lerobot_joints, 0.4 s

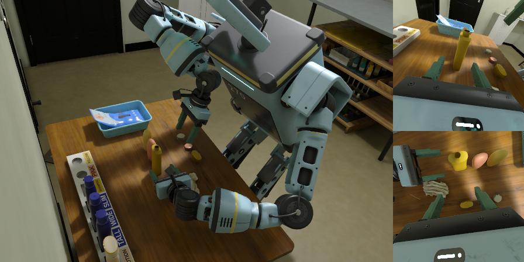R joints 151 7 -111 130 84 -73 128, 371 -17 863, 36 -4 -93, -11 -99 0, 73. L joints 69 32 -52 89 120 -59 100, 483 22 768, -15 -96 -24, -99 16 0, 64. Torso joints 322. Base. Camera 899 719 1598, -48 -61 -62, -82 57 7
{"right_j1.pos": 150.8, "right_j2.pos": 7.4, "right_j3.pos": -110.6, "right_j4.pos": 129.7, "right_j5.pos": 84.0, "right_j6.pos": -72.6, "right_j7.pos": 127.9, "right_grip.pos": 67, "left_j1.pos": 69.5, "left_j2.pos": 32.0, "left_j3.pos": -51.8, "left_j4.pos": 89.2, "left_j5.pos": 120.0, "left_j6.pos": -59.4, "left_j7.pos": 100.3, "left_grip.pos": 58, "t1.pos": 322.1, "forward.pos": 0.0, "left.pos": 0.0, "turn_left.pos": 0.0}

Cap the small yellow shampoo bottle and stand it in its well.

{"right_j1.pos": 141.7, "right_j2.pos": -2.3, "right_j3.pos": -117.1, "right_j4.pos": 136.4, "right_j5.pos": 70.8, "right_j6.pos": -74.0, "right_j7.pos": 147.8, "right_grip.pos": 67, "left_j1.pos": 69.4, "left_j2.pos": 31.9, "left_j3.pos": -51.9, "left_j4.pos": 89.1, "left_j5.pos": 120.0, "left_j6.pos": -59.4, "left_j7.pos": 100.2, "left_grip.pos": 58, "t1.pos": 322.5, "forward.pos": -0.1, "left.pos": 0.2, "turn_left.pos": 0.0}
